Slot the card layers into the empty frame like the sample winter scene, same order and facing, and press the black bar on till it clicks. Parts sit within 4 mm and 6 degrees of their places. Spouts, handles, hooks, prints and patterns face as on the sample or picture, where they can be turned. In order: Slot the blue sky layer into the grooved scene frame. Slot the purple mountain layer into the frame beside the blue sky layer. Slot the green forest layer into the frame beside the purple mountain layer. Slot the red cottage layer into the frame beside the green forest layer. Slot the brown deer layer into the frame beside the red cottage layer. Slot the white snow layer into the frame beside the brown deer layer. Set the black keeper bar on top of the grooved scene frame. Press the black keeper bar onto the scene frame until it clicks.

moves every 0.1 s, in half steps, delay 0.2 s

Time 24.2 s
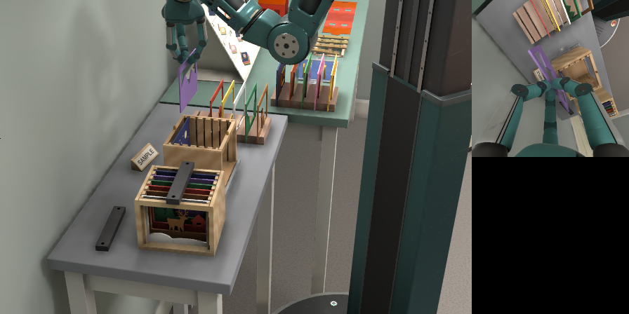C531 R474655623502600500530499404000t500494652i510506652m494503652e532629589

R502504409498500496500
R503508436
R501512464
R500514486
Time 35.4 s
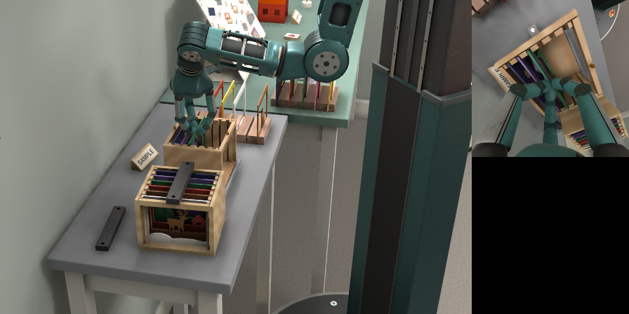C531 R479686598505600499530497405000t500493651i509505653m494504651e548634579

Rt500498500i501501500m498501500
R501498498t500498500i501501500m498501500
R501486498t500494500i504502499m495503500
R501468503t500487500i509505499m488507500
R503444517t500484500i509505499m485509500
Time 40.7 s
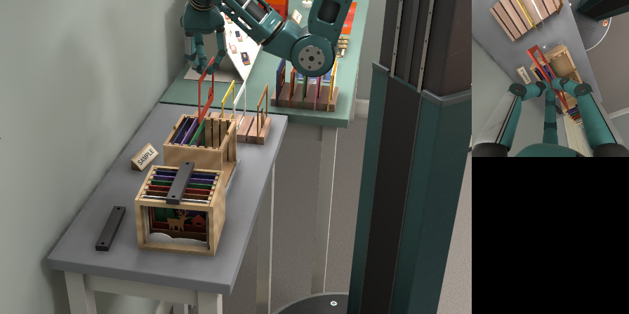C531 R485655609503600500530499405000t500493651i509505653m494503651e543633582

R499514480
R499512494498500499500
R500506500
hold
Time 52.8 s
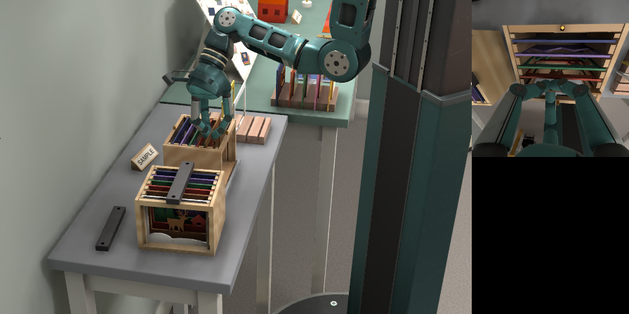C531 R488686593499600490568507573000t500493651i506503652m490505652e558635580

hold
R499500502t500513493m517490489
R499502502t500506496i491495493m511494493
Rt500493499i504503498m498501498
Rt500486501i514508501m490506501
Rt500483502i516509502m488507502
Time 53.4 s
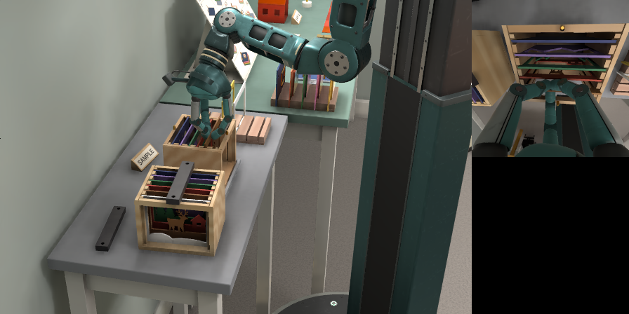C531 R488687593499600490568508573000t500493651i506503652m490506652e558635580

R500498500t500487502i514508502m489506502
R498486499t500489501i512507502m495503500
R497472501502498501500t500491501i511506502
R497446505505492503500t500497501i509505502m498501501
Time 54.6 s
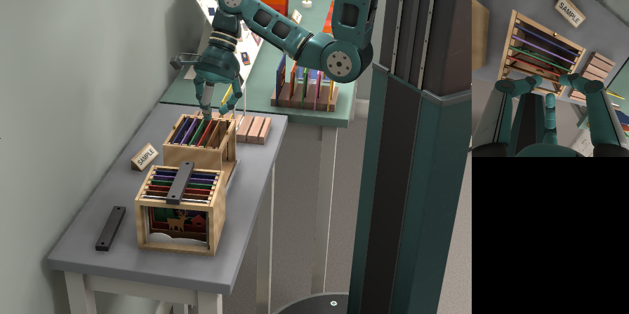C531 R489675602485597518527486595033t500476653i522512653m479512652e559635580

R510504541539432510500
R509504543539430507500
R511504544539428503500
R509502543537426499500
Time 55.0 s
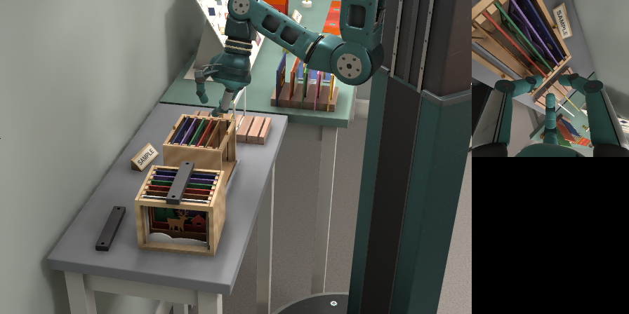C531 R491677611464587533484459590032t500476652i521512653m479512652e564635577

R510500541536426498500
R510500541533426494500
R510502541531426490500
R510500541528426488500
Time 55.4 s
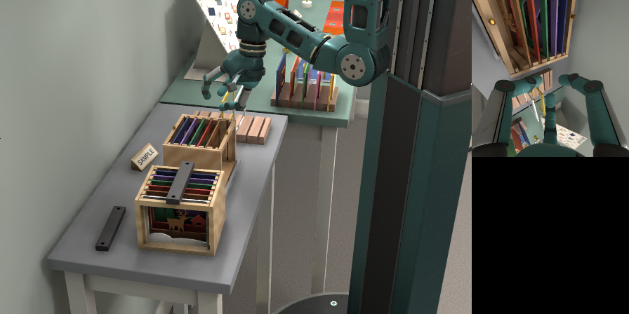C531 R493677620446578531445439557032t500476652i521512653m479512652e566635575

R512500540527424485500
R512500540527424482500
R512500540527426482500
R510498541525426481500
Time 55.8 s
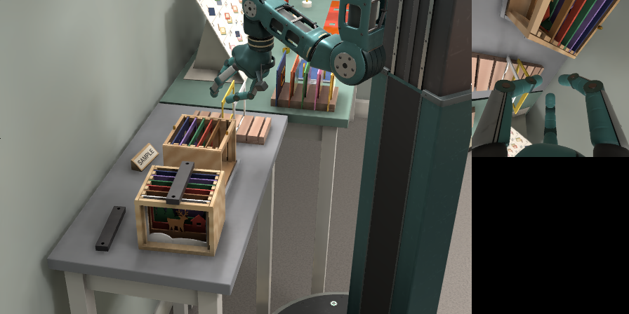C531 R495677629439578516422438508032t500476652i521512653m479512652e563635577

R512498540524426480500
R512496540525424478500
R513496538523426477500
R513496538523426477500
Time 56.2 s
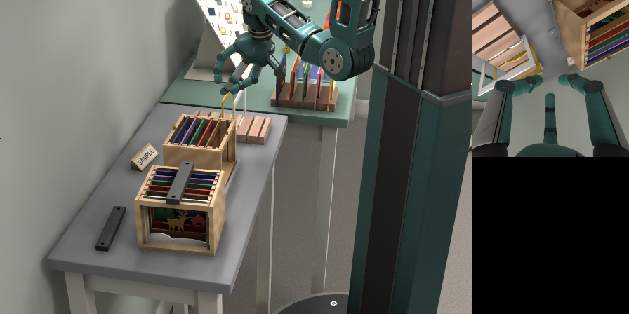C531 R497677637446584499424451456032t500476652i521512653m479512652e558635582

R513496538523426477500
R513498538524426475500
R513498538524426475500
R511496537523428474500
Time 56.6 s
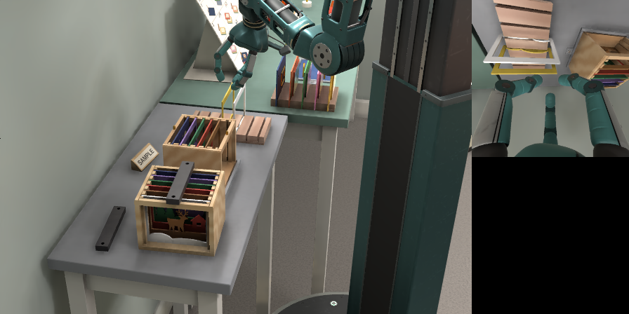C531 R500676644463592489453472417032t500476652i521512653m479512652e554635587

R511496537523428474500
R509498533521434476500
R510502528520442478500
R506510519515460486500
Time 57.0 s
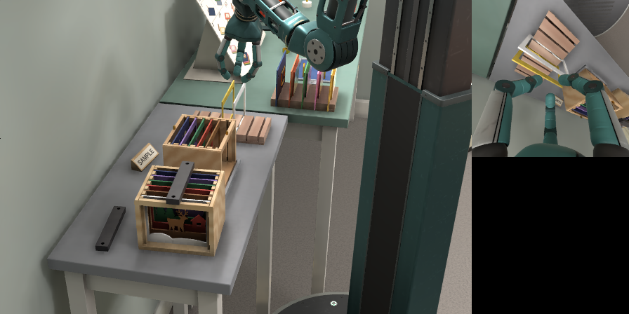C531 R503676652486599491498491400032t500476652i521512653m479512652e552634590

R503518509508476491500
R503522502
R500518500
R500510500
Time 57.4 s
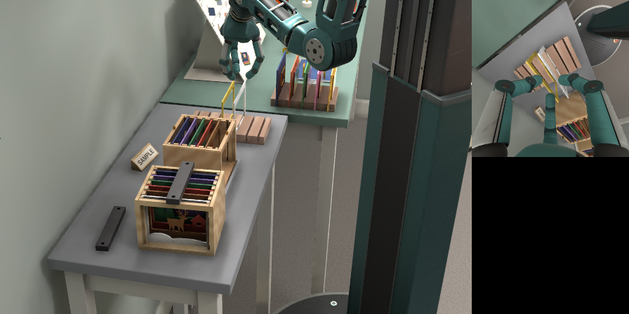C531 R505678657499600500528500404032t500476652i521512653m479512652e552634591

hold
hold
hold
R500506500t500505500i495497500m504498500
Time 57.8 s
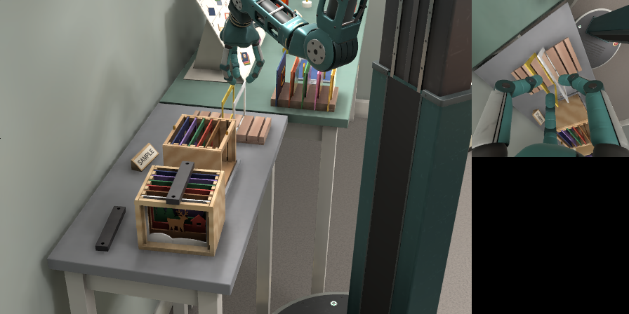C531 R505680657500600500529500404032t500476652i521512653m479512652e552634590

R500516500500498500500
R498530499t500505500i495497499m504498500
R498538499499498497500t500505500i495497499m504498500
R498532499t500505500i495497500m504498500
R500522500t500505500m504498500
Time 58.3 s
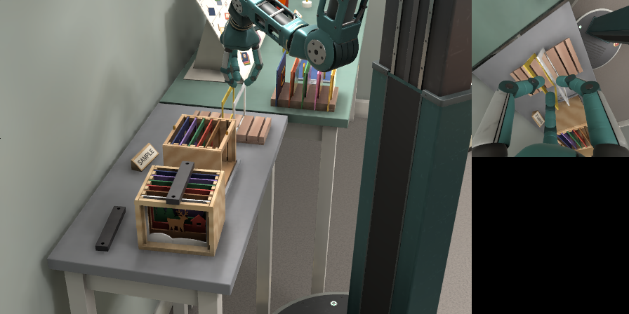C531 R505683657500600500530500405023t500480652i517510653m482510652e552634590

Rt500505500i496498500m504498500
R501504498t500505500i495497500m504498500
Rt500505500i495497500m504498500
Rt500505500i495497500m504497500
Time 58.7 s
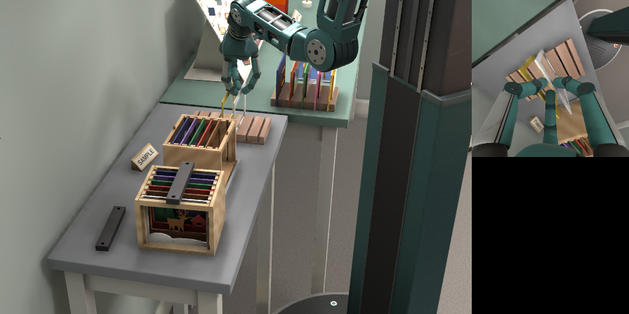C531 R505688657501600500530500405012t500487653i512507653m486508652e552634590

Rt500500499i500500499m504497500
Rt500499499m505497500
R500502500m505497499
Rt500503499i495497498m504498498
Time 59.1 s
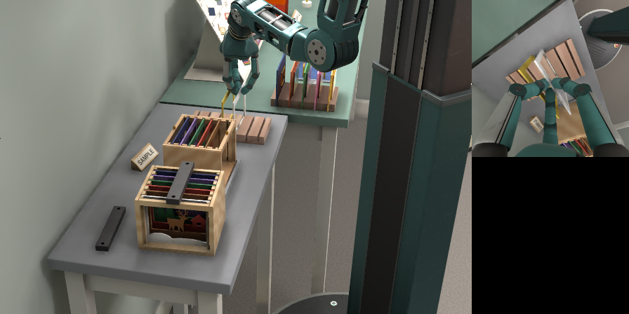C531 R505688657501600500530500405005t500490653i510506654m490506653e552634590

Rt500509496i487493493m510494493
R500496500t500514493i481489488m516491488
R500484500t500514492i479488486m518490486
R499466497m517490488
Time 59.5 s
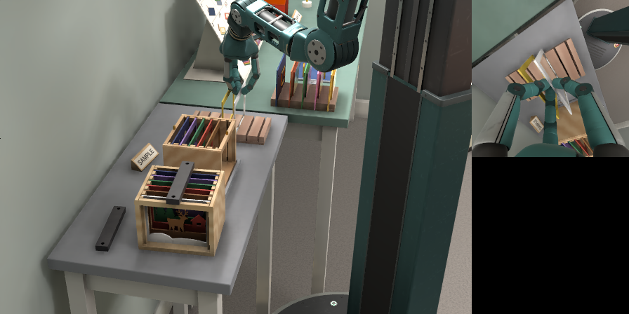C531 R505689657501600500530500405002t500491652i510506653m493504652e552634590

R497436491
R495410479
R493388471
R491382460
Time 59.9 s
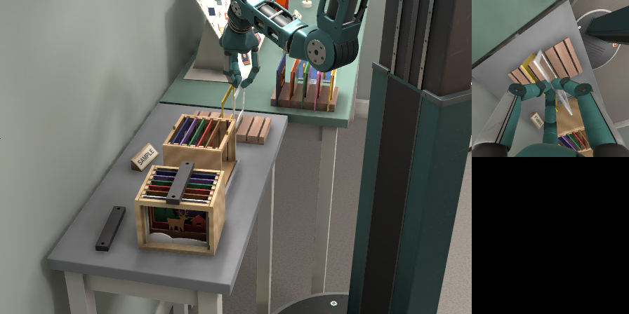C531 R505682656501600500530500405000t500493651i509505652m494503651e552634590

R488400436
R482428410
R479464386498500496500
R477488375
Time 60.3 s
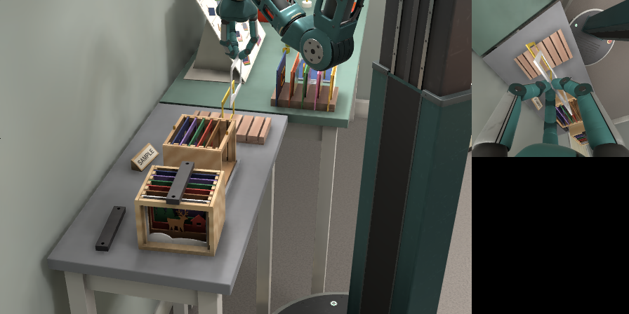C531 R503659648500600501530501405000t500493651i509505652m494503651e550634590

R477500368498500496500
R476504369498500496500
R477506378
R480506392497500498500
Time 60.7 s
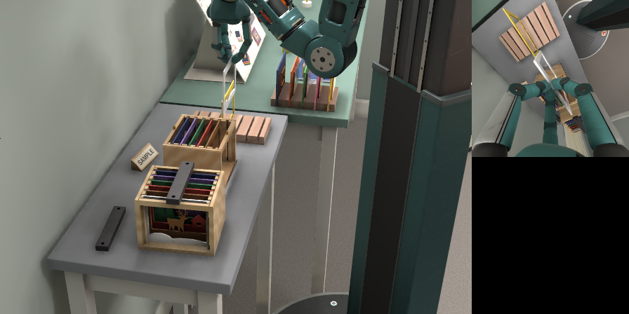C531 R499655623502600501530500405000t500493651i509505652m494503651e552635583

R486508422497500498500
R490512454
R495514479
R499514494
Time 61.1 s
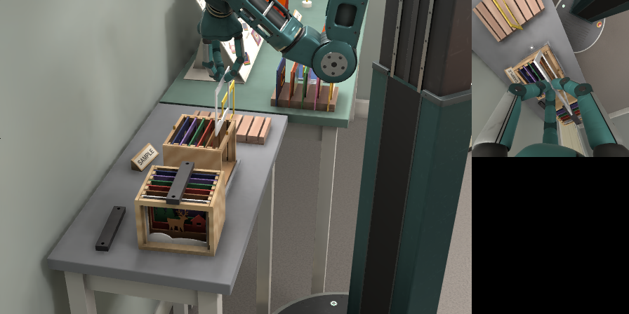C531 R495656602504600500531499405000t500493651i509505652m494503651e552635579

R500508500
hold
hold
R498504499500502500500
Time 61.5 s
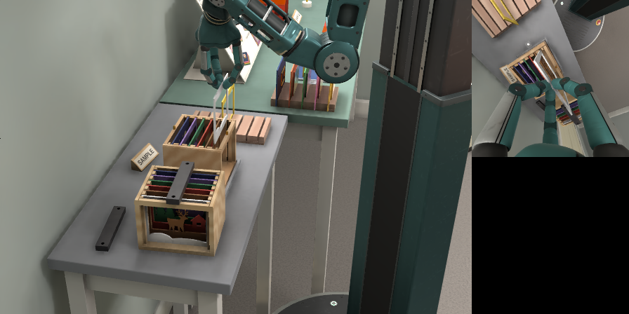C531 R494658599505600499530498405000t500493651i509505652m494503651e553635579

R498508499
R500512500
R500516500
R500526500
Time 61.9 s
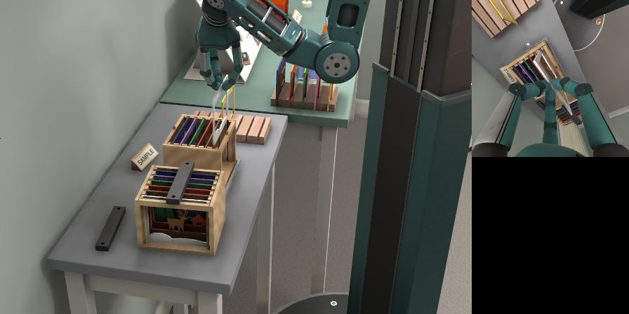C531 R494659599504600499529498404000t500493651i509505652m494503651e553635579

R500538500
R501558498
R501574498
R500580500
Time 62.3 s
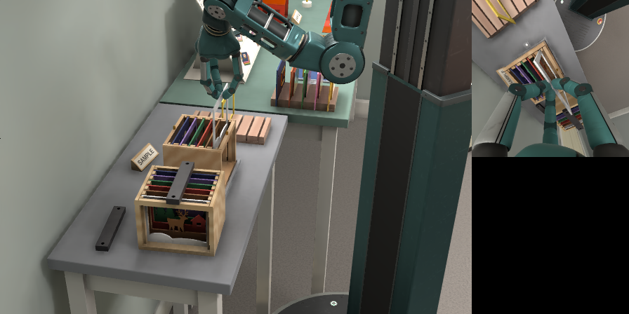C531 R494666599505600499529498404000t500493651i509505652m494503651e556635579

R500574500
R500556500
R501534498
R501516498
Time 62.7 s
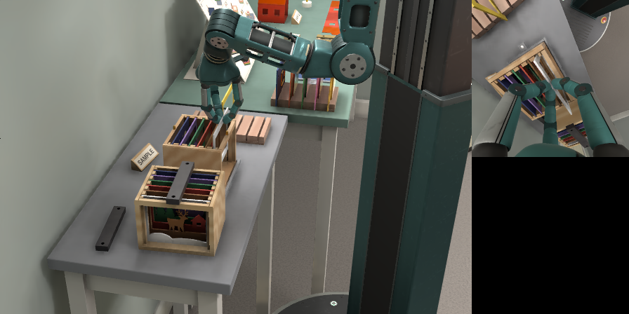C531 R494681599505600499529498404000t500493651i509505652m494503651e561635578

hold
hold
hold
R500500500t500506497i490494495m509495495
R500502500t500499500i499500500m501500500
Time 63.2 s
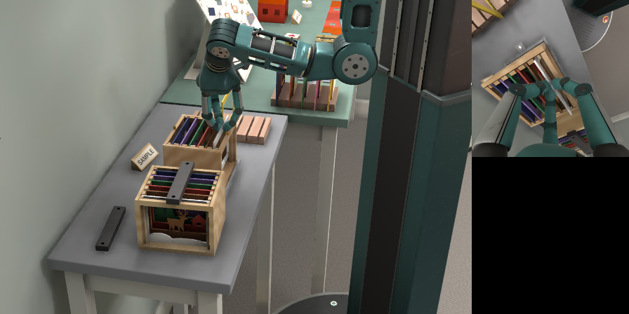C531 R494684599504600499529498404000t500493651i509505652m494503651e562635578

Ri501500500m499500500
Rt500499499i501501499m499501499
Rt500498499i501501499m498501499
R500498500t500497500i502501500m498501500
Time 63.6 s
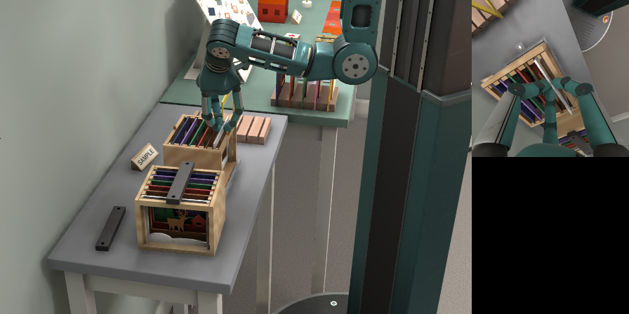C531 R494685599504600499529498404003t500491651i511507653m493504652e562635578

R500488500t500490501i507504499m490506500
R498472499t500485502i511506500m484509501
R487454494500494500500t500482501i514508500m483510501
R472446481502486501500t500484501i513508501m485509501
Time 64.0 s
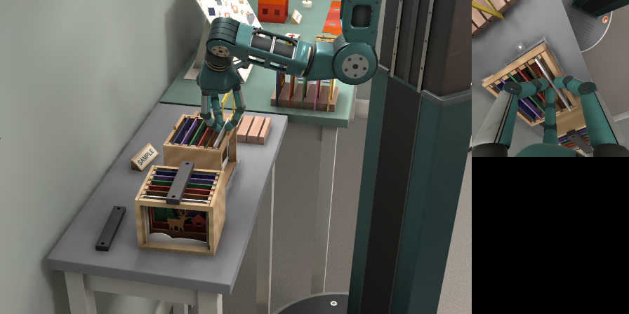C531 R494683599505600499529498404015t500484651i515509652m487507652e562635578

R443468459501470503500i509505500m491505500
R417498440501458503500
R404516431499450504500t500498500
R402518427498450506500
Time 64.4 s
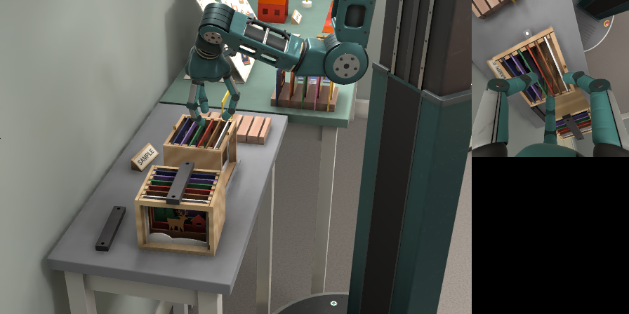C531 R486675593503600500543499410050t500466653i529517653m471517652e557635578

R406518425498448506500
R407516424498446506500
R408516422497444508500
R409516420494444508500
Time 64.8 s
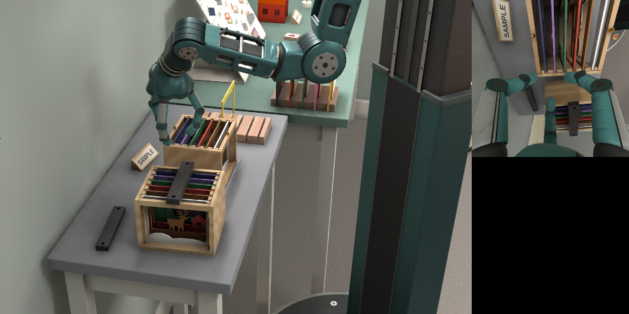C531 R466679578500600501572500431053t500465653i530517652m470517652e545634576

R414520417495440507500
R421526417495440507500
R435546429495448507500
R453568445495460507500
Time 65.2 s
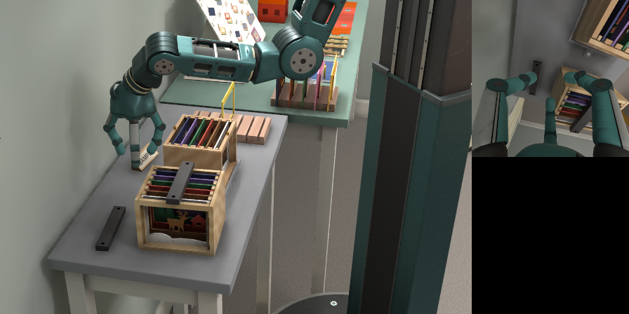C531 R448683562497600498594502466053t500465653i530517652m470517652e532630572

R474586470498478503500
R491588489
R500570500
R502546501
